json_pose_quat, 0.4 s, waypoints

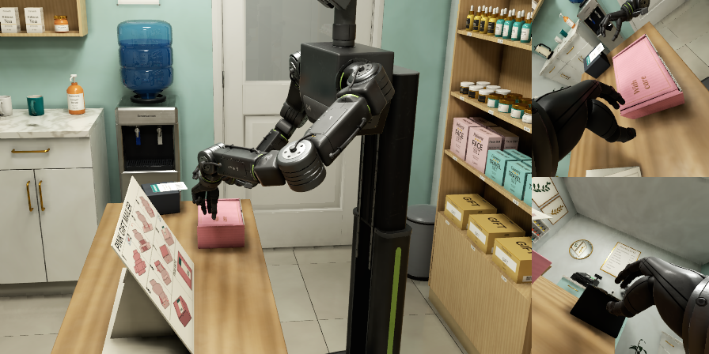R 394 -367 81, 87 26 -41, 43 0 90, 33, tips 12 17 105, 20 63 105, 5 62 105, -8 34 55, -18 33 50. L 445 11 121, 0 10 -100, -10 99 10, 44, tips 13 -11 105, 20 -68 105, 5 -68 105, -8 -34 55, -18 -33 50. Base. Camera 802 1561 768, -30 -90 -32, -95 31 1
{"right": {"position": [0.394, -0.367, 0.081], "rotation": [0.297, 0.541, 0.642, 0.454], "gripper": 0.033, "thumb": [0.012, 0.017, 0.105], "index": [0.020, 0.063, 0.105], "middle": [0.005, 0.062, 0.105], "ring": [-0.008, 0.034, 0.055], "little": [-0.018, 0.033, 0.050]}, "left": {"position": [0.445, 0.011, 0.121], "rotation": [0.001, -0.049, 0.998, 0.049], "gripper": 0.044, "thumb": [0.013, -0.011, 0.105], "index": [0.020, -0.068, 0.105], "middle": [0.005, -0.068, 0.105], "ring": [-0.008, -0.034, 0.055], "little": [-0.018, -0.033, 0.050]}, "base": [0.000, 0.000, 0.000]}

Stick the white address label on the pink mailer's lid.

{"right": {"position": [0.430, -0.367, 0.078], "rotation": [0.297, 0.542, 0.642, 0.453], "gripper": 0.024, "thumb": [0.012, 0.022, 0.105], "index": [0.020, 0.059, 0.105], "middle": [0.005, 0.057, 0.105], "little": [-0.017, 0.033, 0.050]}, "left": {"thumb": [0.013, -0.011, 0.104], "ring": [-0.009, -0.034, 0.056], "little": [-0.018, -0.032, 0.050]}}
